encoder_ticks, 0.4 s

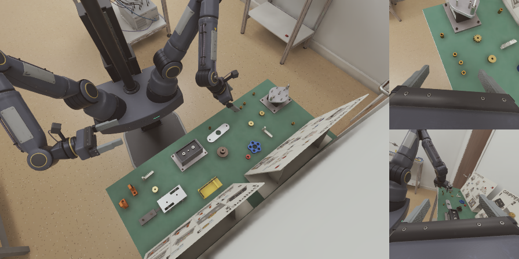R joints 16 11 7 113 64 83 31, 378 -81 276, -1 100 -7, 91 4 42, 110. L joints 93 18 87 134 -86 69 -58, 310 420 65, 13 56 -82, 97 -23 -1, 110. Torso joints 472. Base. Camera 777 53 890, -43 15 -89, 41 91 -4
2228,2173,2132,3335,2773,2992,2398,110,3103,2252,3041,3576,1071,2833,1386,110,472,0,0,2048

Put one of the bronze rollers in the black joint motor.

2228,2173,2132,3336,2773,2992,2398,110,3191,2306,3162,3596,976,2833,1285,110,472,0,0,2048
